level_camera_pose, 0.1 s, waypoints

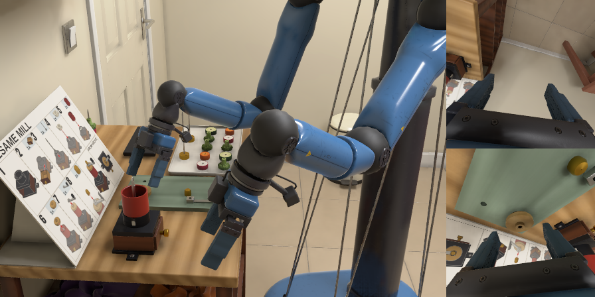R -214 668 1195, -35 87 -36, 72 0 -70, 80. L -26 543 739, -46 88 -7, 5 -5 -100, 94. Base. Camera 1592, 0 44 90, 100 1 0
R447667549465587464572500430080 L493636435454588493505495400094 B500500500

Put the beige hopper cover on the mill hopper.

R445672547465586464572500431080 L493636435454589492505494400094 B500500501
